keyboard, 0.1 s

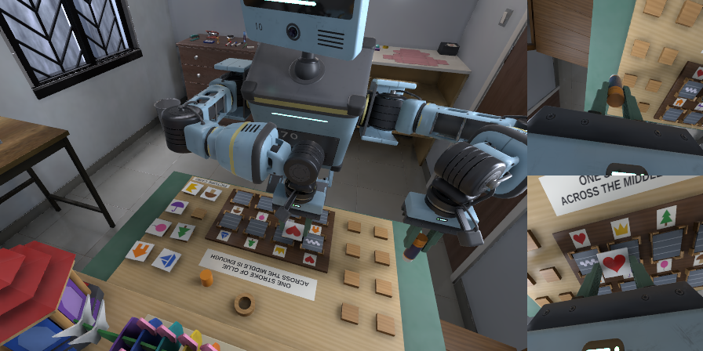R 87 519 414, 0 100 1, -96 -1 30, 49. L 342 468 334, -1 100 0, -95 -1 30, 24. Base. Camera 1434, 1 64 77, 100 -2 0

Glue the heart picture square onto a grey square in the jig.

R> d13 s5 x4 L> x8
